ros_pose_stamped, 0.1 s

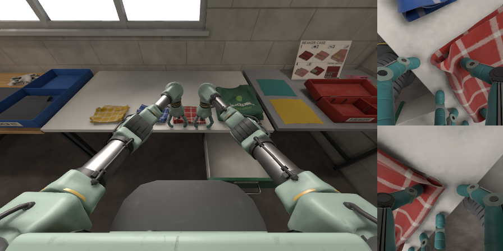R 636 -85 836, 1 2 -100, -100 0 -1, 63, tips 0 -40 147, 34 20 146, -34 20 146. L 642 64 836, 1 -3 -100, 100 0 1, 74, tips 0 45 146, 39 -22 146, -39 -23 146. Base. Head 0 49. Camera 106 0 1426, 66 0 -75, 0 -100 0
right_pose: {position: {x: 0.6363, y: -0.0851, z: 0.8362}, orientation: {x: -0.708, y: 0.706, z: 0.005, w: 0.013}}
right_gripper: {position: 0.0631}
right_thumb: {thumb_x: 0.0000, thumb_y: -0.0397, thumb_z: 0.1466}
right_index: {index_x: 0.0341, index_y: 0.0197, index_z: 0.1465}
right_middle: {middle_x: -0.0342, middle_y: 0.0199, middle_z: 0.1464}
left_pose: {position: {x: 0.6415, y: 0.0639, z: 0.8363}, orientation: {x: 0.708, y: 0.706, z: -0.009, w: 0.013}}
left_gripper: {position: 0.0741}
left_thumb: {thumb_x: 0.0000, thumb_y: 0.0450, thumb_z: 0.1463}
left_index: {index_x: 0.0391, index_y: -0.0224, index_z: 0.1464}
left_middle: {middle_x: -0.0390, middle_y: -0.0228, middle_z: 0.1462}
base: {forward: 0.0000, left: 0.0000, turn_left: 0.000}
head: {pan: 0.000, tilt: 0.849}

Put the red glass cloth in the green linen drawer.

right_pose: {position: {x: 0.6371, y: -0.0849, z: 0.8343}, orientation: {x: -0.708, y: 0.706, z: 0.006, w: 0.011}}
right_gripper: {position: 0.0553}
right_thumb: {thumb_x: 0.0000, thumb_y: -0.0347, thumb_z: 0.1466}
right_index: {index_x: 0.0304, index_y: 0.0174, index_z: 0.1465}
right_middle: {middle_x: -0.0303, middle_y: 0.0174, middle_z: 0.1464}
left_pose: {position: {x: 0.6426, y: 0.0641, z: 0.8352}, orientation: {x: 0.708, y: 0.706, z: -0.010, w: 0.012}}
left_gripper: {position: 0.0665}
left_thumb: {thumb_x: 0.0000, thumb_y: 0.0404, thumb_z: 0.1462}
left_index: {index_x: 0.0351, index_y: -0.0199, index_z: 0.1464}
left_middle: {middle_x: -0.0353, middle_y: -0.0205, middle_z: 0.1462}
base: {forward: 0.0002, left: 0.0000, turn_left: 0.000}
